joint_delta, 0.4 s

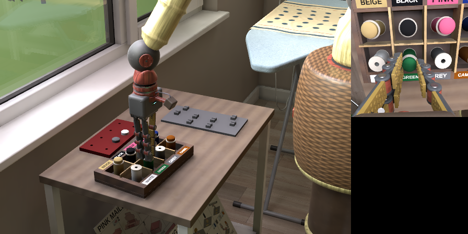R joints -37 38 33 78 0 32 43, 521 374 824, -1 -1 -100, -10 -99 1, 23. Torso joints 294. Camera -85 1468 1541, 39 -81 -44, -90 -43 -1

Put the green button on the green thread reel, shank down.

R500500503502498491501493
